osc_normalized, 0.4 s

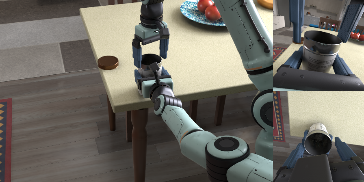R 109 -611 879, 0 0 -100, -94 -34 0, 94. L 110 -616 820, -5 -99 -10, -100 5 1, 78. Camera 421 394 1497, -21 -79 -58, -97 26 0

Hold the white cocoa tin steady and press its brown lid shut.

[0.070, -0.136, 0.144, -0.031, -0.008, 0.000, -0.99, 0.000, 0.000, 0.000, 0.000, 0.000, 0.000, -0.47]
